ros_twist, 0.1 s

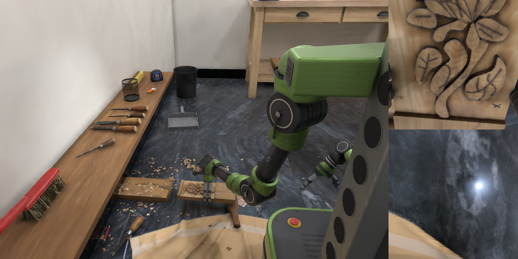R 480 -65 165, 10 2 -99, 23 -97 0, 126, tips 0 -86 139, 12 85 140, -12 85 140. L 497 477 83, -2 0 -100, 100 -5 -2, 121, tips 0 69 146, 12 -69 147, -12 -69 147. Camera -628 422 1090, 87 10 -49, 10 -99 -2

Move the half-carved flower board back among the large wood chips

right_twist: {linear: {x: 0.000, y: 0.000, z: 0.000}, angular: {x: 0.00, y: 0.00, z: 0.00}}
right_gripper: {position: 0.126}
right_thumb: {thumb_x: 0.000, thumb_y: 0.000, thumb_z: 0.000}
right_index: {index_x: 0.000, index_y: 0.000, index_z: 0.000}
right_middle: {middle_x: 0.000, middle_y: 0.000, middle_z: 0.000}
left_twist: {linear: {x: -0.021, y: 0.108, z: -0.009}, angular: {x: 0.00, y: 0.00, z: 0.00}}
left_gripper: {position: 0.106}
left_thumb: {thumb_x: 0.000, thumb_y: 0.000, thumb_z: 0.000}
left_index: {index_x: 0.000, index_y: 0.000, index_z: 0.000}
left_middle: {middle_x: 0.000, middle_y: 0.000, middle_z: 0.000}
